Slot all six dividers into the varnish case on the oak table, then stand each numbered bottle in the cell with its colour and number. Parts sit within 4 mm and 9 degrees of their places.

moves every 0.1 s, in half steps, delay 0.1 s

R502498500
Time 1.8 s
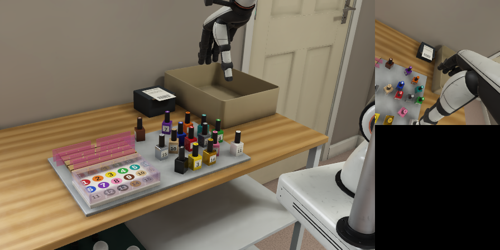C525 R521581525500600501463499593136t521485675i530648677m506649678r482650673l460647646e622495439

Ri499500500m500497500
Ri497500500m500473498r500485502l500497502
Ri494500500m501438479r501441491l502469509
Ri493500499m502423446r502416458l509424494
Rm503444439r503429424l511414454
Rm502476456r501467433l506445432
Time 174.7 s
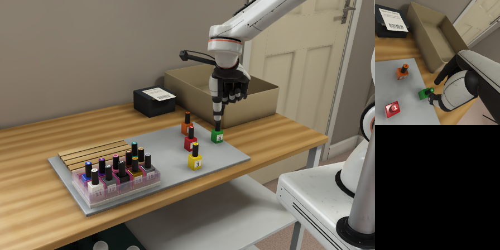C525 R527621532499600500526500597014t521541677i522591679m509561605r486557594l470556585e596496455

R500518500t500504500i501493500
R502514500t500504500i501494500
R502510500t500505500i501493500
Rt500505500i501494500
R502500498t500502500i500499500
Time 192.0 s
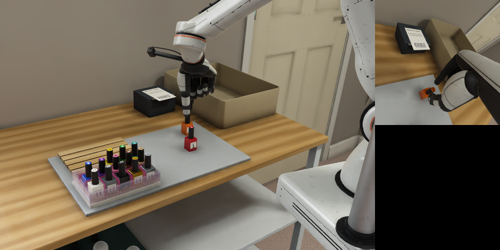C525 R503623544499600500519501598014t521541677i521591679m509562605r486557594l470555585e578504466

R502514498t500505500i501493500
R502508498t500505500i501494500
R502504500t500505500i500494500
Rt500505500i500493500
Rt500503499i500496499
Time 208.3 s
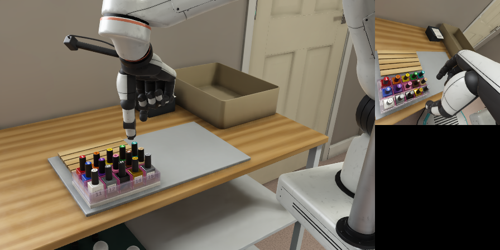C525 R472596457497600501519499598045t521520676i521612678m509562605r486557594l470556585e571505438

hold
hold
hold
hold
hold
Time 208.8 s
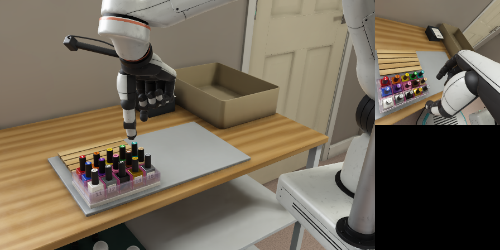C525 R472596457498600501519499598045t521520676i521612678m509562605r486557594l470556585e571505438

hold
hold
hold
hold
hold
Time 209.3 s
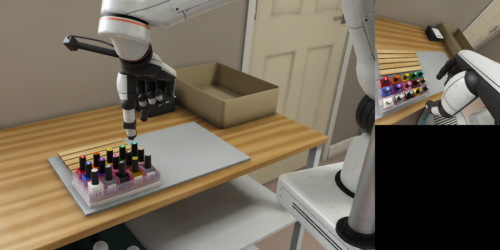C525 R472596457498600501519499598045t521520676i521612678m509562605r486557594l470556585e571505438

done
